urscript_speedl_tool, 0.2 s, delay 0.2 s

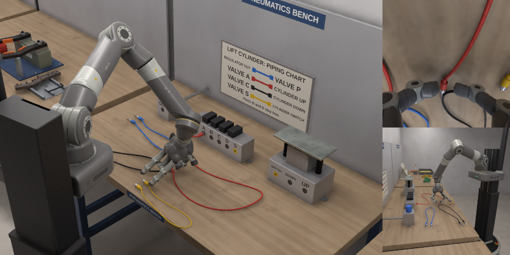R -75 1377 1813, -23 95 21, -80 -6 -60, 22, tips 0 -24 157, 30 124 157, 0 22 160, -30 125 157. Base. Camera 1401, 0 54 84, 100 0 0

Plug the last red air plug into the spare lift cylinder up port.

speedl(in_tool([0.003, 0.000, 0.017, 0.00, 0.00, 0.00]), a=5)
rq_move(218)
set_thumb([0.000, 0.000, 0.000])
set_index([0.000, 0.000, 0.000])
set_middle([0.000, 0.000, 0.000])
set_ring([0.000, 0.000, 0.000])
set_base([0.000, 0.000, 0.00])
